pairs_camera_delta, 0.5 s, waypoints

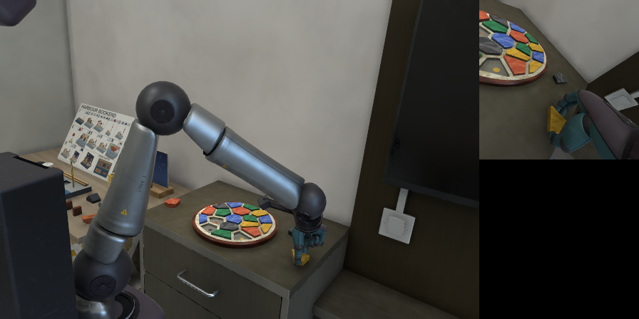R 156 248 927, -6 94 33, 35 -28 89, 38, tips 15 21 124, 23 75 125, 7 72 124, -10 40 59, -21 40 54. Base. Camera 548, 6 -94 -32

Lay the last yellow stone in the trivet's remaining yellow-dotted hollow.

position x=+50 y=-58 z=+78 rotation rx=-0.4 ry=+12.7 rz=+4.1 grip=-15 thumb thumb_x=+2 thumb_y=+13 thumb_z=-2 index index_x=-1 index_y=-8 index_z=-1 middle middle_x=+0 middle_y=-4 middle_z=-1 ring ring_x=-1 ring_y=+2 ring_z=-3 little little_x=+0 little_y=+1 little_z=-3
